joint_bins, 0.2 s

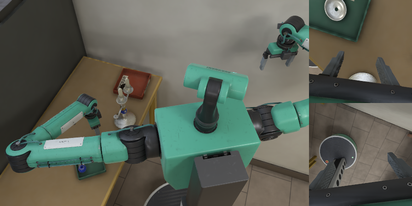R joints 17 113 7 127 -58 95 -144, 353 -415 1232, 0 0 -100, 0 -100 0, 110. L joints 64 87 -86 127 -104 73 149, 386 428 908, 1 0 -100, 96 30 1, 68. Torso joints 680. Base. Camera -460 257 2207, 58 -9 -81, -17 -98 -1

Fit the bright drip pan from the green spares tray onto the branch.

128 128 128 128 128 128 128 255 113 152 118 136 117 103 117 157 128 128 128 128
